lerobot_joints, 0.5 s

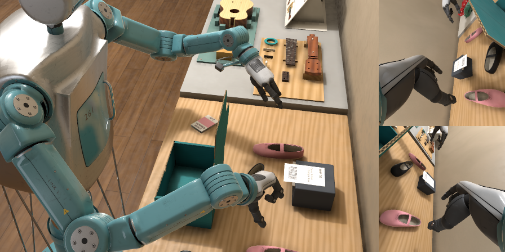R joints 54 33 -29 87 67 -65 -46, 626 -194 981, 40 5 -91, 40 89 22, 49, tips 15 3 124, 15 90 125, 6 44 74. L joints 44 41 -24 98 64 -57 -36, 606 233 981, 46 -5 -89, -52 79 -32, 49, tips 15 -3 124, 15 -90 125, 6 -44 74. Torso joints 301. Base. Camera 580 -946 1801, -15 77 -62, 98 19 0
{"right_j1.pos": 54.1, "right_j2.pos": 32.7, "right_j3.pos": -28.6, "right_j4.pos": 87.4, "right_j5.pos": 66.7, "right_j6.pos": -65.2, "right_j7.pos": -45.8, "right_grip.pos": 51, "right_thumb_x.pos": 15.3, "right_thumb_y.pos": 3.3, "right_thumb_z.pos": 124.2, "right_index_x.pos": 15.2, "right_index_y.pos": 90.4, "right_index_z.pos": 125.1, "right_middle_x.pos": 6.1, "right_middle_y.pos": 43.7, "right_middle_z.pos": 74.4, "left_j1.pos": 44.0, "left_j2.pos": 40.6, "left_j3.pos": -23.6, "left_j4.pos": 98.4, "left_j5.pos": 64.0, "left_j6.pos": -57.1, "left_j7.pos": -35.6, "left_grip.pos": 51, "left_thumb_x.pos": 15.4, "left_thumb_y.pos": -3.2, "left_thumb_z.pos": 124.5, "left_index_x.pos": 15.2, "left_index_y.pos": -90.2, "left_index_z.pos": 125.2, "left_middle_x.pos": 6.1, "left_middle_y.pos": -43.8, "left_middle_z.pos": 74.5, "t1.pos": 300.6, "forward.pos": 0.0, "left.pos": 0.0, "turn_left.pos": 0.0}

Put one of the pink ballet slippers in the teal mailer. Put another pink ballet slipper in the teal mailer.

{"right_j1.pos": 54.8, "right_j2.pos": 34.6, "right_j3.pos": -27.7, "right_j4.pos": 92.8, "right_j5.pos": 66.4, "right_j6.pos": -66.2, "right_j7.pos": -42.7, "right_grip.pos": 51, "right_thumb_x.pos": 15.4, "right_thumb_y.pos": 2.8, "right_thumb_z.pos": 124.4, "right_index_x.pos": 15.3, "right_index_y.pos": 89.8, "right_index_z.pos": 125.4, "right_middle_x.pos": 6.1, "right_middle_y.pos": 43.8, "right_middle_z.pos": 74.5, "left_j1.pos": 44.8, "left_j2.pos": 43.3, "left_j3.pos": -23.1, "left_j4.pos": 103.2, "left_j5.pos": 63.9, "left_j6.pos": -57.1, "left_j7.pos": -32.4, "left_grip.pos": 51, "left_thumb_x.pos": 15.4, "left_thumb_y.pos": -3.0, "left_thumb_z.pos": 124.4, "left_index_x.pos": 15.2, "left_index_y.pos": -89.5, "left_index_z.pos": 125.4, "left_middle_x.pos": 6.1, "left_middle_y.pos": -43.9, "left_middle_z.pos": 74.5, "t1.pos": 247.5, "forward.pos": -0.1, "left.pos": -0.1, "turn_left.pos": 0.0}
